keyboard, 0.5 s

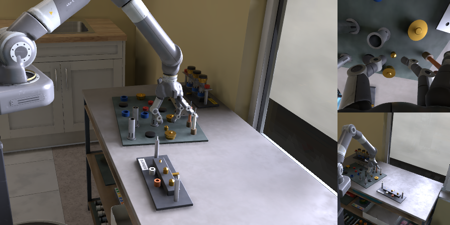R 35 697 1453, 0 100 0, 92 0 40, 39, tips 0 -32 176, 30 125 156, 0 30 178, -30 122 159. Base. Camera 759, 3 42 91, 100 -6 0

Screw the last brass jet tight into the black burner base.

> d1 f15 s1 x8 thumb 0 3 0 middle 0 -4 0
